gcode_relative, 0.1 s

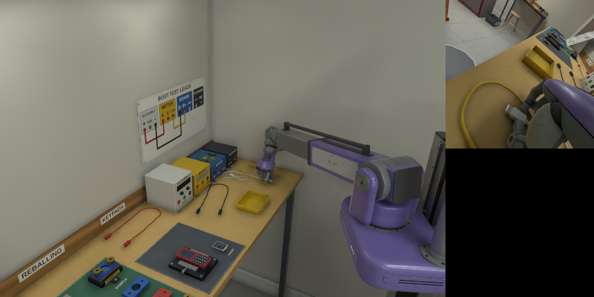R 361 -548 -5, -4 2 -100, 34 94 0, 0, tips 18 35 103, 19 61 103, 7 32 72, -8 28 65, -17 30 57. Base. Camera 442 953 845, 8 -91 -41, -100 -9 0

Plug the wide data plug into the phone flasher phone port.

G91 G1 X0.5 Y0.6 Z4.9
